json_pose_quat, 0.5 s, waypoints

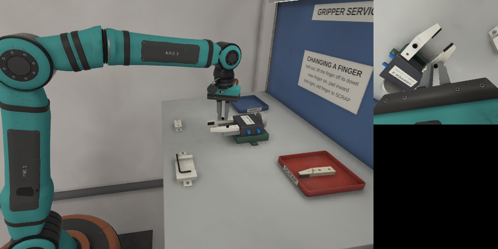R 780 -94 935, 0 0 -100, -62 79 0, 15. Base. Camera 330 -656 1291, 41 78 -47, 87 -49 -6
{"arm": {"position": [0.780, -0.094, 0.935], "rotation": [0.001, 0.326, -0.945, -0.002], "gripper": 0.015}, "base": [0.000, 0.000, 0.000]}

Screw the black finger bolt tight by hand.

{"arm": {"rotation": [0.000, 0.827, -0.561, -0.002]}}
